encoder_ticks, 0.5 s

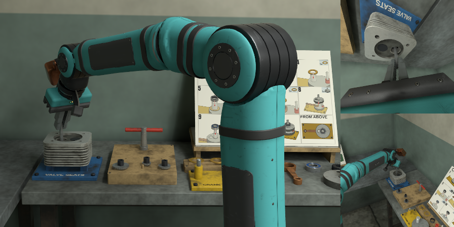R joints -14 0 102 -2 46 3, 757 164 973, 52 10 -85, -20 98 0, 8. Camera -537 466 1354, 87 -42 -26, -43 -90 2
1892,2052,3204,2025,2571,2085,8

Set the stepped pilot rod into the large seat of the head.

1892,2042,3201,2026,2584,2084,24
